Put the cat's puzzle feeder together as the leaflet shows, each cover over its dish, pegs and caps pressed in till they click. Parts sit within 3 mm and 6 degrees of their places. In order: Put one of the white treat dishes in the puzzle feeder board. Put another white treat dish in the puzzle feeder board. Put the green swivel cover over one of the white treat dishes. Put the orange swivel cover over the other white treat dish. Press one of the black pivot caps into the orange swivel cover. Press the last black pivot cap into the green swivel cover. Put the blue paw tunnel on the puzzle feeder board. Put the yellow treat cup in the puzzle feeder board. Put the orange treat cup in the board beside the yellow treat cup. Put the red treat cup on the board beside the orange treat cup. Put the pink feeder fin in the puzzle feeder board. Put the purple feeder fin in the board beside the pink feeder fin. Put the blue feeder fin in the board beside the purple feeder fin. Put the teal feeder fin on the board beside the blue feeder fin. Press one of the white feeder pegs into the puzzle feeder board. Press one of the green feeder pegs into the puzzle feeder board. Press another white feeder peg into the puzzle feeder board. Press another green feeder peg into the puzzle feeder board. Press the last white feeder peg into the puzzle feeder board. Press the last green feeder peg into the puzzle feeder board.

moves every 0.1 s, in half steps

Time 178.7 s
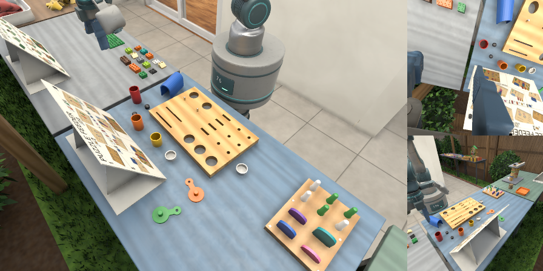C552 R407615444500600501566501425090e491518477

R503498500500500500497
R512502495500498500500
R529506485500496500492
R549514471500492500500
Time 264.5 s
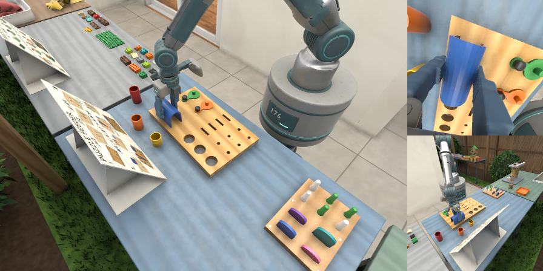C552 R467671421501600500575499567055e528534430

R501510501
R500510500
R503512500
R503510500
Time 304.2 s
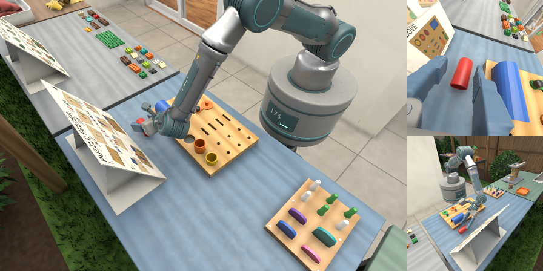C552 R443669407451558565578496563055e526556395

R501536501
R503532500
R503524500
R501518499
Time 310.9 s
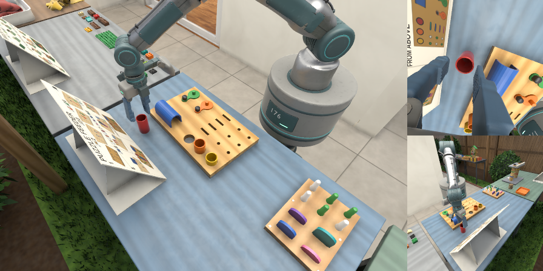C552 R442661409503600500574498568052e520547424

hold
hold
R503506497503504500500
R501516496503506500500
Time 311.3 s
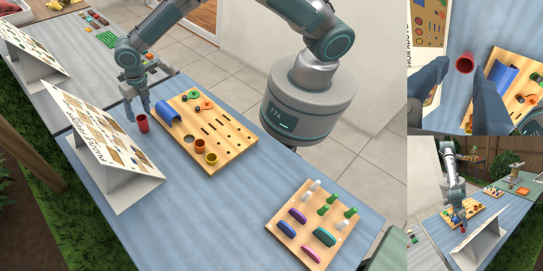C552 R442663408503600502575497566052e520547424

R503526497
R503530500500502500500
R503528500
R500522497
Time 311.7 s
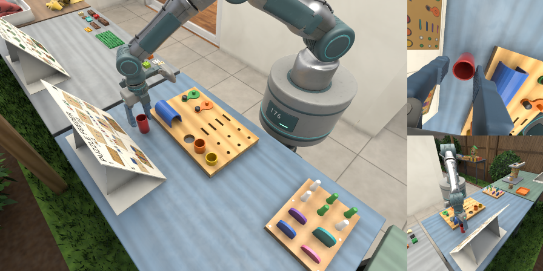C552 R442669408504600502576496565052e518551423

R500514497
R501508498
hold
hold
R503496500500500500484
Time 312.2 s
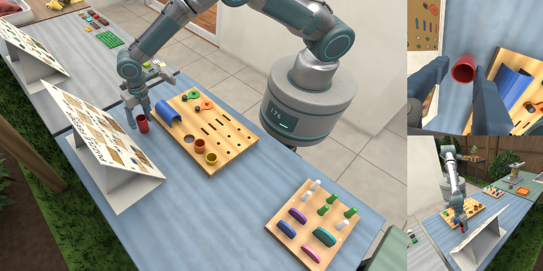C552 R442671408503600502576496565052e517552423

hold
hold
hold
hold
hold
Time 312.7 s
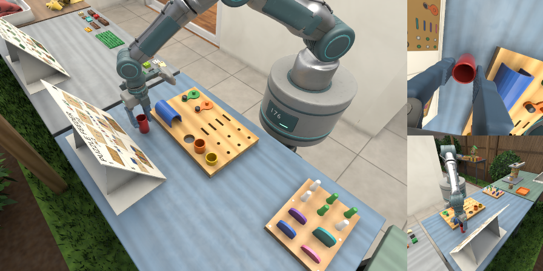C552 R442671408504600502576496565041e517552423

R503496500500500500493
hold
hold
R504482498
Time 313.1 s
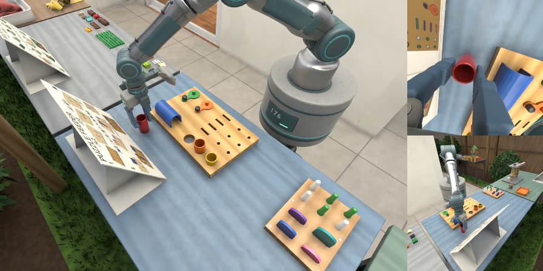C552 R442671408504600502576496565041e517553423

R508464494
R519448482
R533442468
R548440454
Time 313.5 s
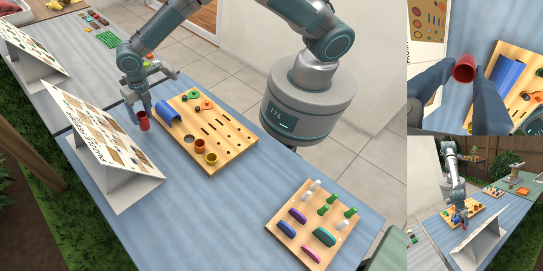C552 R445662404503600502576496565041e521545421

R556444445
R557452443
R554460446
R548466454500498497500
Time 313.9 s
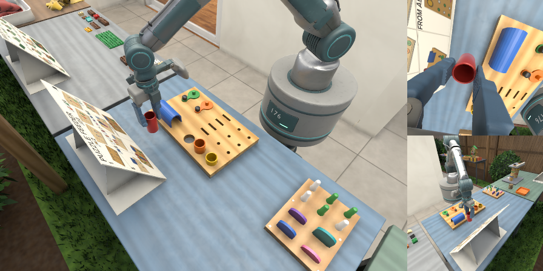C552 R456652392503600502576496565041e531535416

R541470459
R535476466
R529482473
R523486480
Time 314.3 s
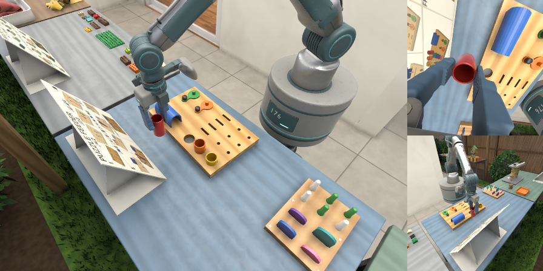C552 R464647385504600502575496566041e536531414

R516488485
hold
R505496497
hold
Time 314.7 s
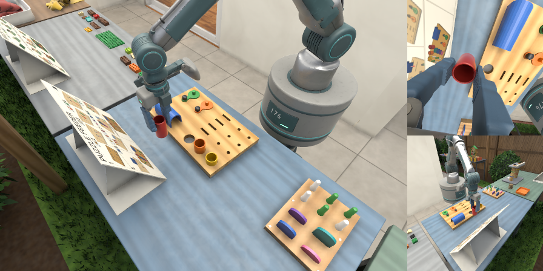C552 R465646383504600502575496566041e537530413

hold
B496500500
B483500500
B468500500
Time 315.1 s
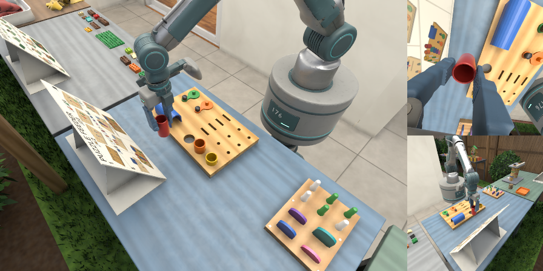C552 R467647384505600502575495566041e539530415

B457500500
B454500500
B459500500
B472500500
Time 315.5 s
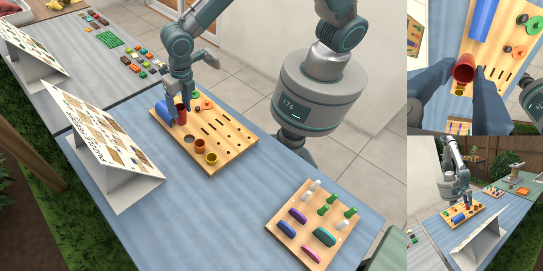C552 R483646398504600502575496566041e553530427

hold
hold
hold
hold
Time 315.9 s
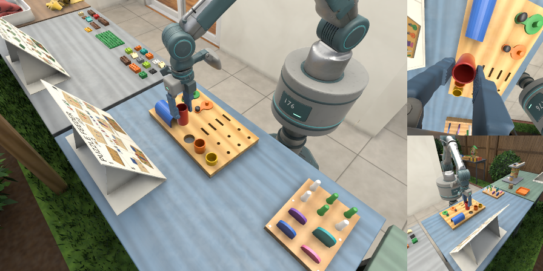C552 R483647398504600502575495566041e555531428

hold
hold
hold
R509510492
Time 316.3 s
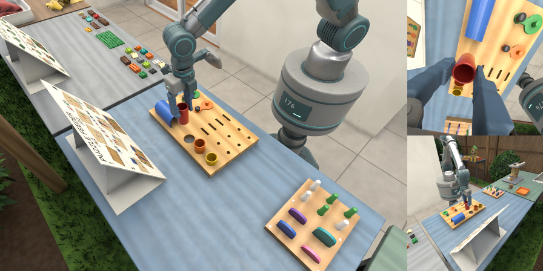C552 R483646398504600502575496566041e555530428

R516522482
R522536474
R522540472500498500500
R521538476
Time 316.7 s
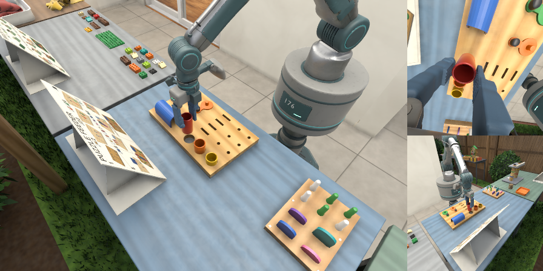C552 R487655393504600502575495566041e554533425

R516532482
R511526491
R505518497
R503510500
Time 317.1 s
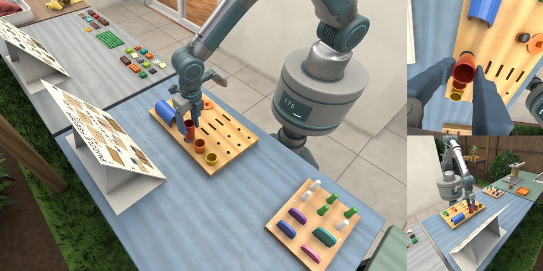C552 R489660391505600502575495566041e553535422

R503504500
hold
hold
hold
R497502500500500503500
